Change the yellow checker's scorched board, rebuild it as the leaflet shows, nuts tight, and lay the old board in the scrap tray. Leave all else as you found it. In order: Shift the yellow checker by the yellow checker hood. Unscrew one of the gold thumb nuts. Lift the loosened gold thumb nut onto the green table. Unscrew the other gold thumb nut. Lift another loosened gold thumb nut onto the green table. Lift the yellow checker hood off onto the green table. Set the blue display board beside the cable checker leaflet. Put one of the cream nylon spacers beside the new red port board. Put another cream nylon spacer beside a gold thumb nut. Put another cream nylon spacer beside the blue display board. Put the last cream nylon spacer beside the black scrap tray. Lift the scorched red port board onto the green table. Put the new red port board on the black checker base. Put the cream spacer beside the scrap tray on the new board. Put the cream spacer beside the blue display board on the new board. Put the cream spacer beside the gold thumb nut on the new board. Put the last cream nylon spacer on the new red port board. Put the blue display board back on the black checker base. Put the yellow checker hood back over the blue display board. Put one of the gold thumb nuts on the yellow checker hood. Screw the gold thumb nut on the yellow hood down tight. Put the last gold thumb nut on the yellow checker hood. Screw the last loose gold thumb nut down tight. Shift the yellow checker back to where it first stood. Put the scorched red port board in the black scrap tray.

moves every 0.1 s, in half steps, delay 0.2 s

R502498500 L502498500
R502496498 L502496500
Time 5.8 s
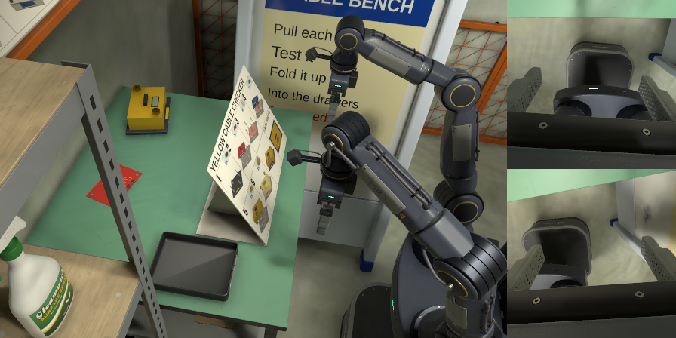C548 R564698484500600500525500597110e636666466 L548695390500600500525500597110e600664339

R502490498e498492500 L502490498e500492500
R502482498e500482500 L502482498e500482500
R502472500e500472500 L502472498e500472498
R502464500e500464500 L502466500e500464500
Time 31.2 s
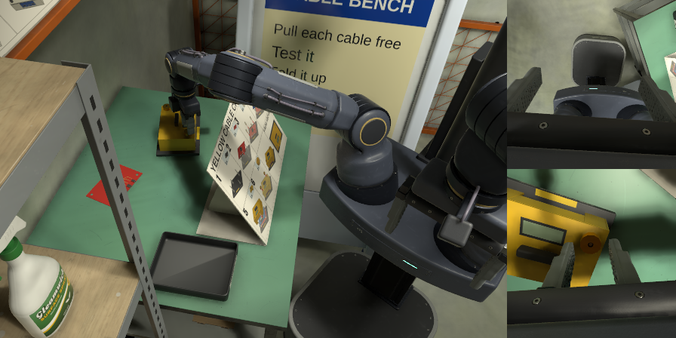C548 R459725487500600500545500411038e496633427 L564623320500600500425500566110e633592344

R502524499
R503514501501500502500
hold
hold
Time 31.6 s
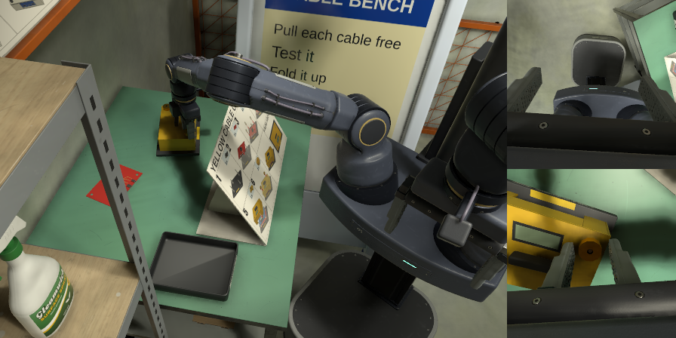C548 R459731487500600500546500411038e495636427 L563623320500600500425500566110e633592344

R502496499500500500462
hold
hold
hold
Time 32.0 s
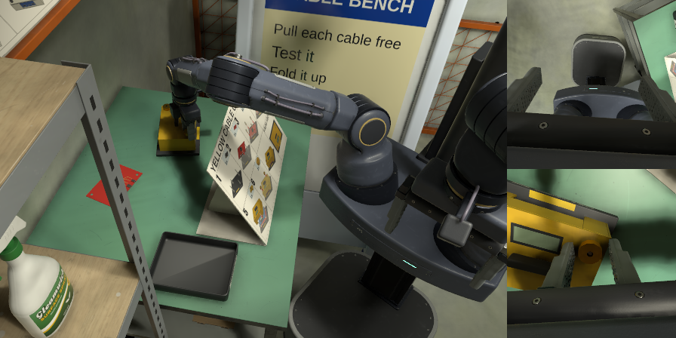C548 R459731487500600500546500411031e495636427 L564623320500600500425500566110e633592344

R504498498
hold
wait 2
R504498498498458501500
R504498498498414501500e507484514
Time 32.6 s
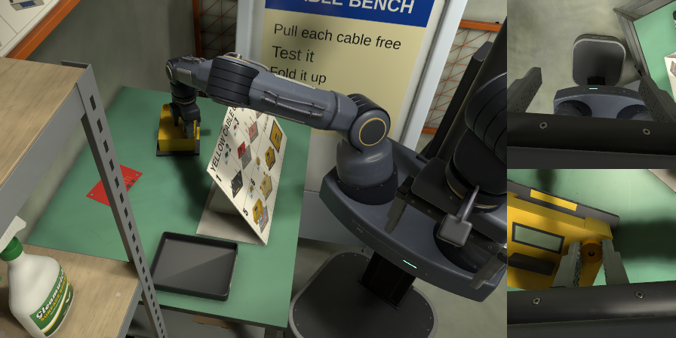C548 R459731487500600500545501411023e495636427 L564623320500600500425500566110e633592344

R504498498500394500500
R504498498500390500500
R504498498499392498500
R504498498499390498500
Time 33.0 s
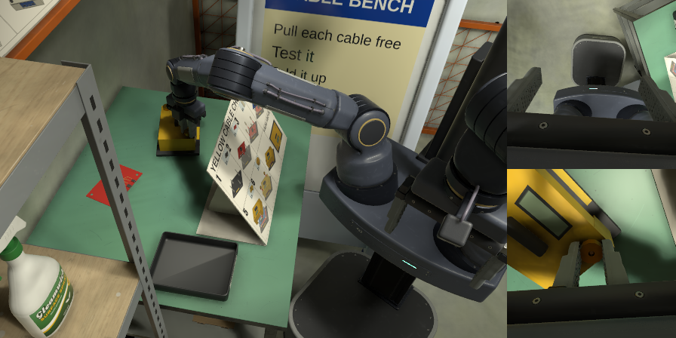C548 R459731487499600500595501468023e496632431 L564623320500600500425500566110e633592344

R504498498499390498500e509480524
R504498498497390499500
R504498498497392499500
R505498497499394498500
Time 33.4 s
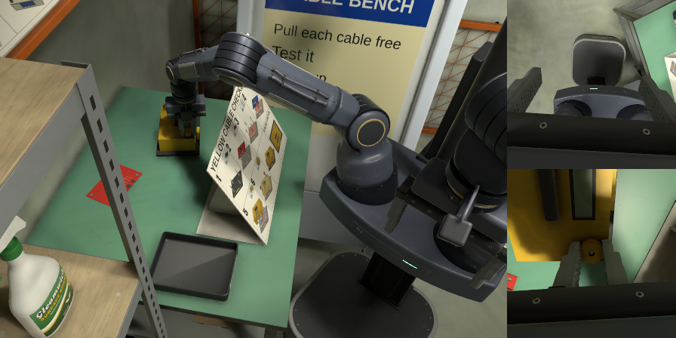C548 R459731487500600500594500535023e499627437 L564623320500600500425500566110e633592344

R505498497500392500500e510486522
R505498497499392498500
R505498497499392498500
R505498497499392498500
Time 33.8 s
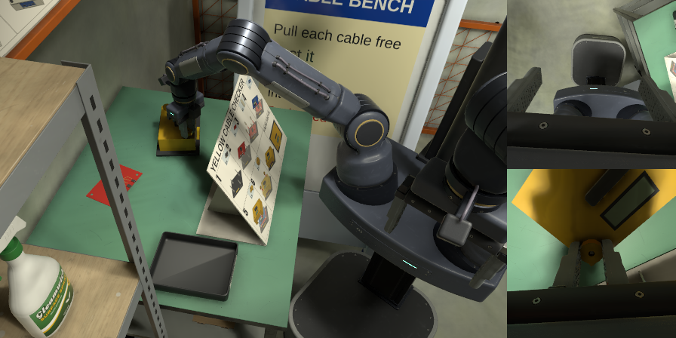C548 R459731487500600500543500590023e501624442 L563623320500600500425500566110e633593344

R505498497499392498500
R506498499499392498500
R504498500499394498500e509490524
R504498500499394498500
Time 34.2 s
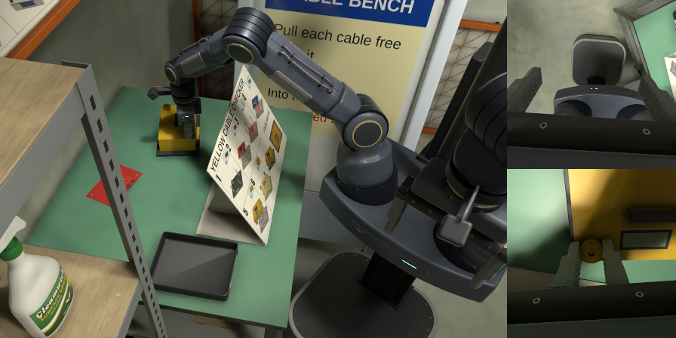C548 R459730487500600500458500591023e504620448 L564623320500600500425500566110e633593344

R504498500499392498500
R504498500497392499500
R504498500497396499500
R504498500500392500500e510496522
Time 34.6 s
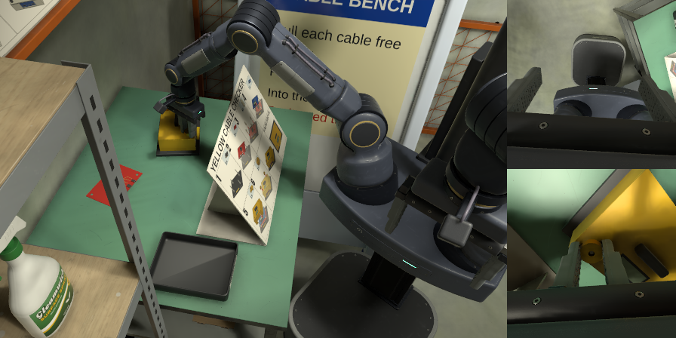C548 R459730487500600500407500536023e506618454 L564623320500600500425500566110e633592344

R504498500500392500500
R504498500500400500500
R504498500500434500500
hold
